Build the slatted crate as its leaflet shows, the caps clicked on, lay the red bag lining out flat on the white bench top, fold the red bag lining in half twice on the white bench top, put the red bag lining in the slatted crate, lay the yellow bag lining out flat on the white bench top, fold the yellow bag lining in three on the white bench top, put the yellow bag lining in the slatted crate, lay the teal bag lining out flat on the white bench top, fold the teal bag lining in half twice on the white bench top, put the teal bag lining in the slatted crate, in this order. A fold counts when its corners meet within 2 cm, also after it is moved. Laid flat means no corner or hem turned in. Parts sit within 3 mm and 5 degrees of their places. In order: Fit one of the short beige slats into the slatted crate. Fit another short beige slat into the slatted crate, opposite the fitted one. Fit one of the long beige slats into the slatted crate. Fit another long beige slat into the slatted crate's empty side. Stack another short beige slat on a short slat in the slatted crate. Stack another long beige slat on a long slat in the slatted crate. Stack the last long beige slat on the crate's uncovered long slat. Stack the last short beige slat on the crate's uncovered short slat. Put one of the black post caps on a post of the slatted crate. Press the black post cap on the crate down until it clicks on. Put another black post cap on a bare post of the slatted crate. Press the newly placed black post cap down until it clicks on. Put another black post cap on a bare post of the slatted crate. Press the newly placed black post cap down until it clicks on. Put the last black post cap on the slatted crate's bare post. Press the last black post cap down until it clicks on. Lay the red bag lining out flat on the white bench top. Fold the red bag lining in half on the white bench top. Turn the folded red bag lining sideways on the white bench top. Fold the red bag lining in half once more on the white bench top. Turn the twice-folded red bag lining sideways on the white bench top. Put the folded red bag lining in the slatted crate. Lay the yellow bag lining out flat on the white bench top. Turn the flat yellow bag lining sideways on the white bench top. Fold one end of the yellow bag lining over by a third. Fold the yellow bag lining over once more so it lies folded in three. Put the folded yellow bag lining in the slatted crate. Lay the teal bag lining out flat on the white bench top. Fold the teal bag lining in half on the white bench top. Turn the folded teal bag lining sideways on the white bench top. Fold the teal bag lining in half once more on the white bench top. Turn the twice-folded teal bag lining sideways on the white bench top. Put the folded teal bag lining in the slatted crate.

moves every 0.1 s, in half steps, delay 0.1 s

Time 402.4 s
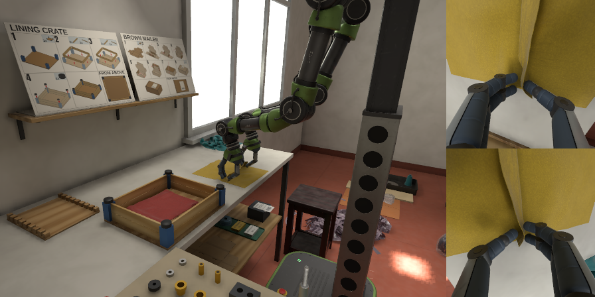C517 R532628599476596514418472550016t500483646i512516647m488516647e610536591 L506628556476596515582528449016t500517645i512484646m488485646e568540505

R486450510505500510500t500499500 L486450510505500510500t500501500i500499500
R486440510508500513500 L486440510506500513500
R489442509508500513500 L489442509508500513500
R492454506507500511500 L492452506507500511500
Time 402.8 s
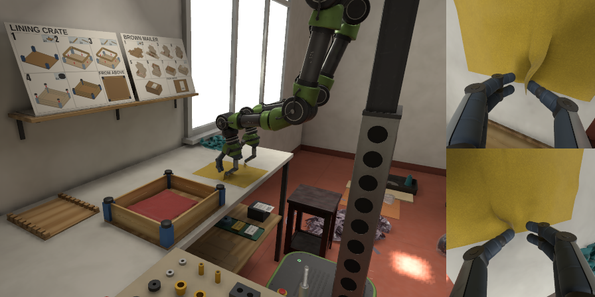C517 R530620601471594518420466549019t500481646i512517646m488517646e615538590 L504620557471594518580534450018t500518645i512483646m488483646e571540503

R495470503 L497470503
hold
hold
L500498500
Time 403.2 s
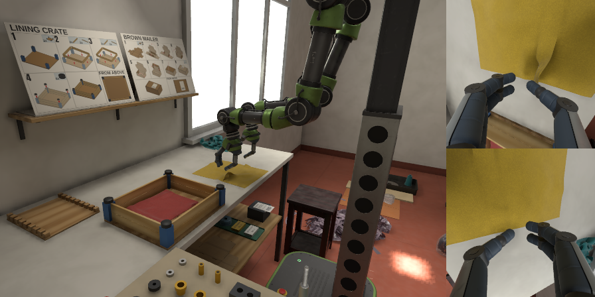C517 R529616601468593519421463549019t500482646i512517646m488517646e616538590 L503616558468593519579537451018t500518645i512483646m488483646e572540502

hold
hold
hold
hold
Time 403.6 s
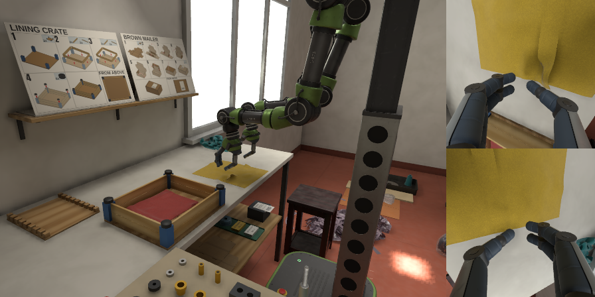C517 R529616601468593519421463549019t500482646i512517646m488517646e616538590 L503616558468593519579537451018t500518645i512483646m488483646e572540502

hold
hold
hold
hold
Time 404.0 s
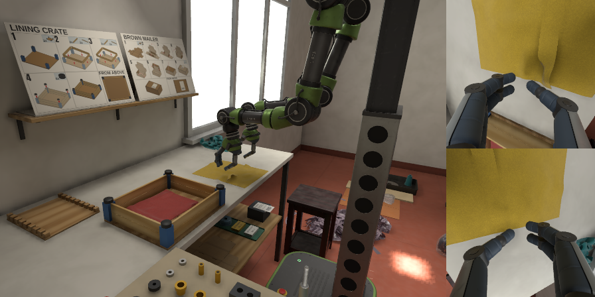C517 R529616601468593519421463549019t500482646i512517646m488517646e616538590 L503616558468593519579537451018t500518645i512483646m488483646e572540502

R513500494501500503500t500498500i500502500m500502500 L510500495501500503500t500502500i500497500m500498500
R524500485503500505500t500497500i500503500m500503500 L521500488503500503500t500503500m500497500
R546502469506500508500 L539502477506500508500
R565502457507502511500 L557504469509500511500
R581510449508502513500 L568512462510500514500
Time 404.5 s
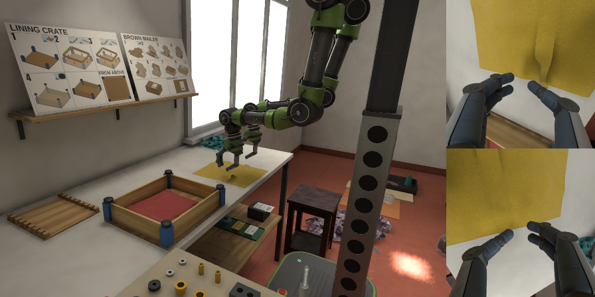C517 R531616599466592521422461548023t500479646i512519646m488519646e621539589 L505616557467592521578539452023t500521645i512481646m488481646e575541499

R584520446509502516500 L570520461509502516500
R570530456508500513500 L558528467506502513500
R551534469505500510500 L542534476505500510500
R527532482 L523534487
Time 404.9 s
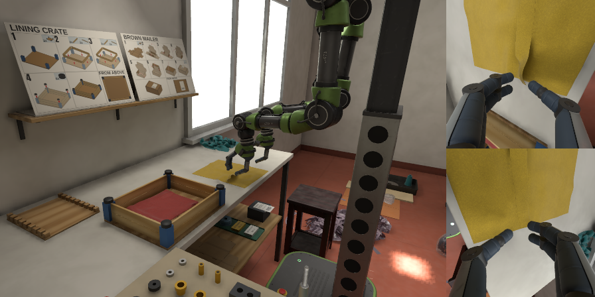C517 R544619591460588526425452547024t500479646i512520646m488520646e637541588 L516619551459588525574548453024t500521645i512480646m488480646e587540488

R513528492 L510528495
L503518499
R503508499
hold
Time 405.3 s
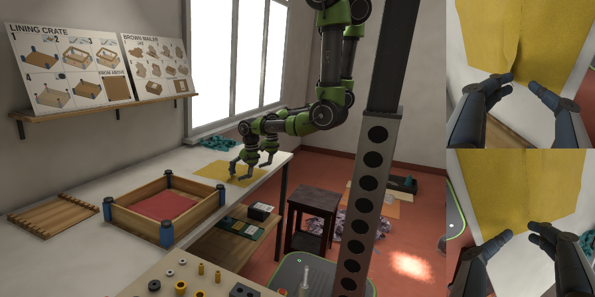C517 R547624589458587526427450546024t500479646i512520646m488520646e640541588 L518624549457587526574550454024t500521645i512480646m488480646e589540486

hold
L503498499
hold
hold
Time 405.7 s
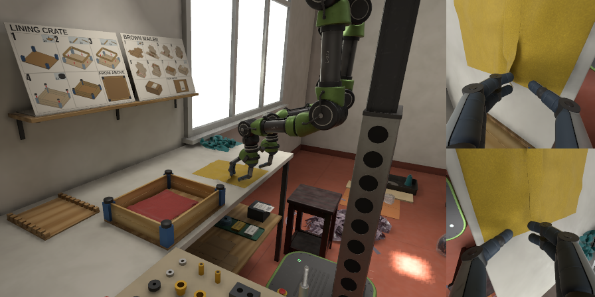C517 R547624589458587526427450546024t500479646i512520646m488520646e640541588 L518624549457587526574550454024t500521645i512480646m488480646e589540486

R502504501 L502502501
R502506501 L502506501
R502512501 L503510499500502500500
R501514498 L503512499
R501514498 L503512499
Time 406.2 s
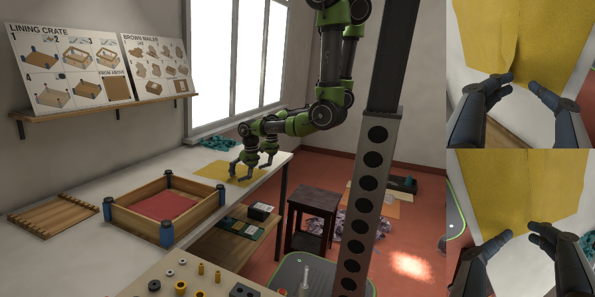C517 R547626589458587526427450546024t500479646i512520646m488520646e639541588 L518626549458587526573550454024t500521645i512480646m488480646e589540487

R503510499
L503506499
hold
hold
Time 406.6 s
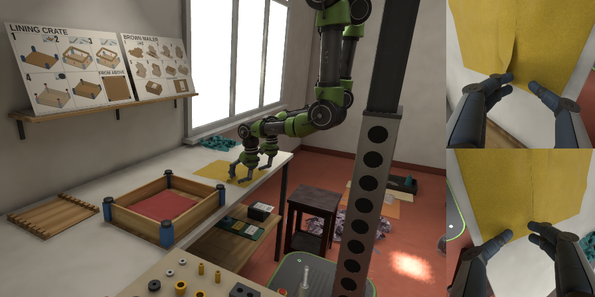C517 R547627589458587526427450546024t500479646i512520646m488520646e639541588 L518627549458587527573550454024t500521645i512480646m488480646e588540487

hold
hold
hold
hold
L503498499
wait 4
R503500499 L505498497
R506500496 L510498495
R508500494 L518500489
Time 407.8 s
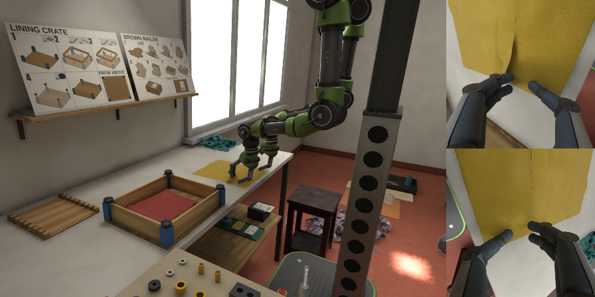C517 R547627589458587526427450546024t500479646i512520646m488520646e639541588 L519627549458587527573550454024t500521645i512480646m488480646e588540487

R511500493 L522500486
R511500493 L522500486
R508498494 L518498489
L513498494
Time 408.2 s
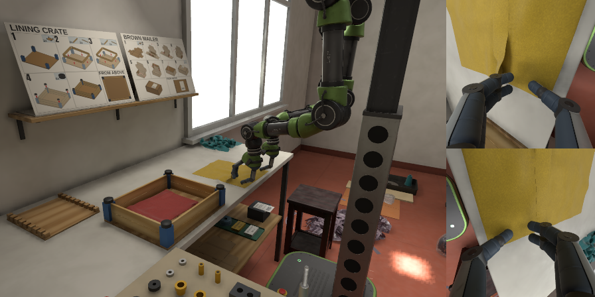C517 R549628588458587526427450546024t500479646i512520646m488520646e640541588 L522627547458587526573550454024t500521645i512480646m488480646e591540485

hold
hold
hold
R503500499502500501500 L503500499
L503502499
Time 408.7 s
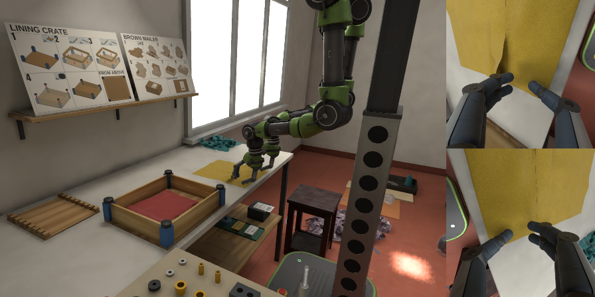C517 R549627587458587526427450546024t500479646i512520646m488520646e641541588 L523627546458587527573550454024t500521645i512480646m488480646e592540484

R503502499
hold
L500500500
hold
hold
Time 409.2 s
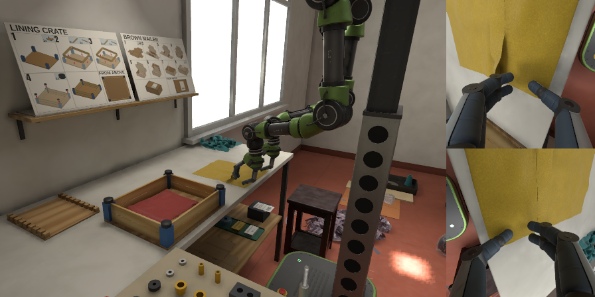C517 R549628587458586527427450546024t500479646i512520646m488520646e641541588 L523628546458587527573550454024t500521645i512480646m488480646e592540484

hold
hold
hold
R502500501 L500500500
hold
hold
Lt500500501
R503500499
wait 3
R503500499 L505500497502498501500t500501500
L508500494
R506500496 L515502492
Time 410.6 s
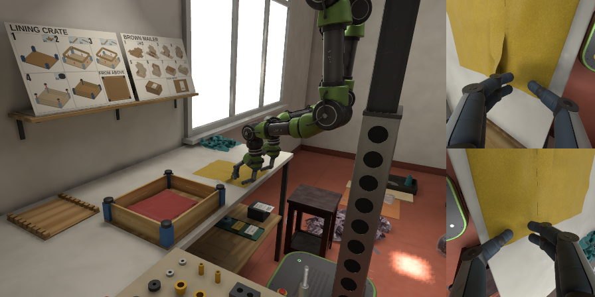C517 R549628587458586527427450546024t500479645i512520646m488520646e641541588 L523628546458587527573550454023t500520646i512480646m488480646e592539483

R508500494 L518500489500500500500
L520500490t500502500
R508500496498500499500 L516500491
L510500495
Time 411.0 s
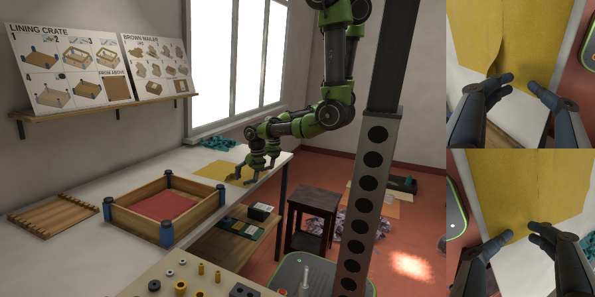C517 R550628587458586527427450546024t500479645i512520646m488520646e641541588 L525628545458587527574550454023t500521645i512480646m488480646e594539482

hold
L503500499
hold
hold
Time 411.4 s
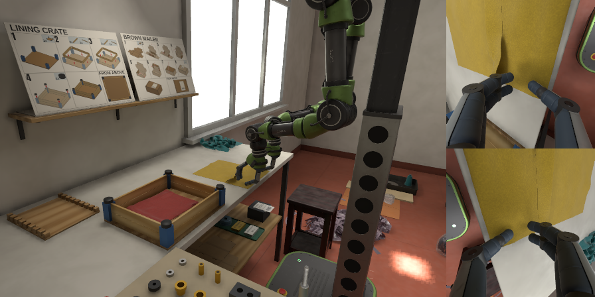C517 R550628586458587526426450546024t500479645i512520646m488520646e641541588 L526628544458587527574550454023t500521645i512480646m488480646e594539481

hold
Rt500498501 Lt500502501
hold
R502496501 L503496499
R502490501 L503490499
R503474499502500501500 L503474499
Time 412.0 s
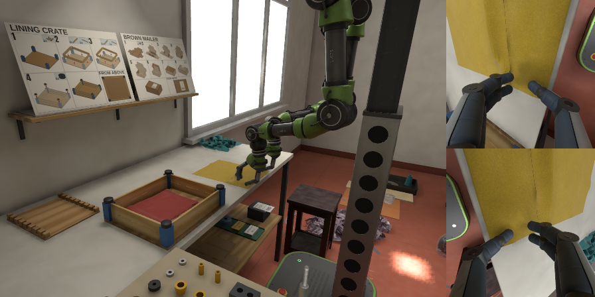C517 R551628586458587526426450546024t500479646i512520646m488520646e642541588 L526628544458587527574550454024t500521646i512480646m488480646e594539481

R503456497503500503500 L503454497501500503500
R511440493506500508500t500501499 L509440492506500508500t500499499
R523432489509500516500 L518432485511500517500
R536444481514500526500t500493499i500508500m500508500 L529444478516500527500t500507499i500491500m500492500
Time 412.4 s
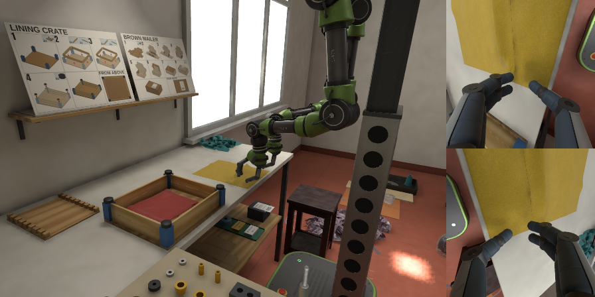C517 R551621586456585528428448545025t500478646i512520646m488520646e647541589 L526621544456585528572552455025t500522646i512480646m488480646e598537477

R546466476521500532500t500487500i500513500m500513500 L535468472520500534500t500513500i500487500m500487500
R549502474521500537500 L537504470521500537500t500512500
R544538475520500534500 L535538472521500532500
R534566482516500527500 L527566477517500525500
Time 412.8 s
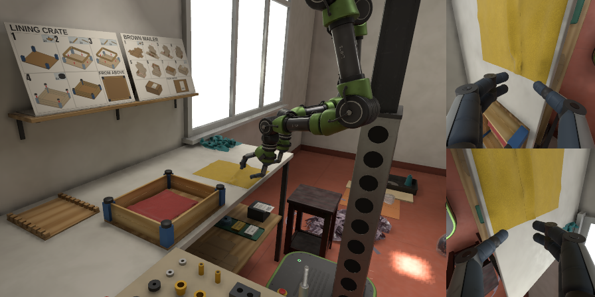C517 R558616583442573537438431539047t500467645i512531646m488531647e659539595 L532616540441573536562569462047t500533645i512469646m488469647e606532464

R521580488509498518500 L517580487511500517500
R510576495 L506576494
R504560499 L503560497
R503540499500500500500 L503538499
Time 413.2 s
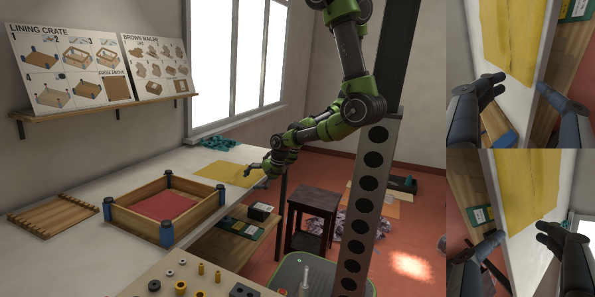C517 R561626581435564541445424534050t500466645i512533646m488533647e658539596 L534627537435565540555576466050t500534645i512468646m488467646e604532462

hold
L502506501
hold
hold
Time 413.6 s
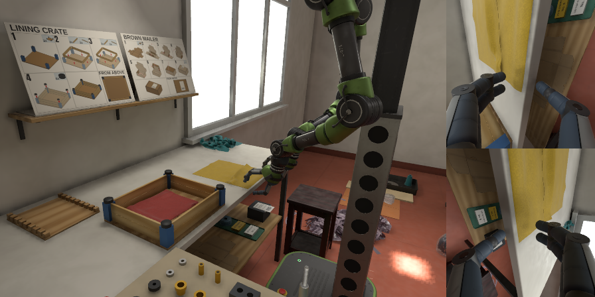C517 R561632581435564541445423534050t500466645i512533646m488533647e655539595 L534632537435564540555577466050t500534645i512468646m488467646e603533464

hold
hold
L499500502
hold
hold
L500500500
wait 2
R502504501t500495500i500505500m500505500 L500504500t500505500i500494500m500495500
R502510501 L502508501
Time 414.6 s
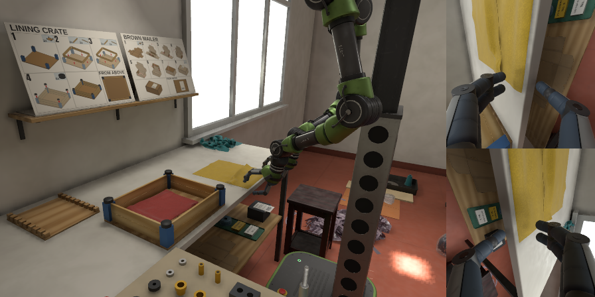C517 R561632581435564541445424534050t500466645i512533646m488533647e655539595 L534632537435564540555577466050t500534645i512467646m488467646e603533464

R504514501i500505500 L503514499i500495500
R504520501 L504518499500502500500
R506528502 L504528499
R504534499 L504534499
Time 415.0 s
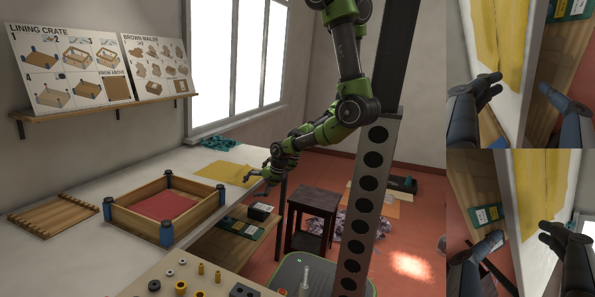C517 R562634581435564541445424534059t500461645i512537646m488537647e655539595 L534634537435564541555577466059t500539645i512462646m488463646e602533465

R504530499 L504530499
R506522496 L506522496
R516510491 L516510491
R526506486 L525506483
